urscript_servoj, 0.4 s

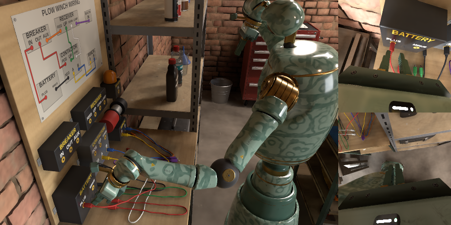R joints 131 36 -67 136 -98 118 -133, 263 -105 418, 32 12 -94, 35 -94 0, 6. L joints 28 45 12 70 63 -78 13, 548 629 92, 61 16 -78, 25 -97 -1, 23. Torso joints 355. Base. Camera 64 1118 794, 35 -79 -50, -92 -40 0
servoj([2.2876, 0.6304, -1.1610, 2.3656, -1.7160, 2.0563, -2.3248]) # right
rq_move(241) # right
servoj([0.4937, 0.7844, 0.2102, 1.2196, 1.0981, -1.3573, 0.2214]) # left
rq_move(201) # left
set_torso([0.355])
set_base([0.000, 0.000, 0.0000])

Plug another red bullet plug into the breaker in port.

servoj([2.2886, 0.6299, -1.1606, 2.3653, -1.7159, 2.0567, -2.3246]) # right
rq_move(236) # right
servoj([0.4829, 0.7579, 0.1309, 1.4419, 1.1875, -1.5836, 0.3646]) # left
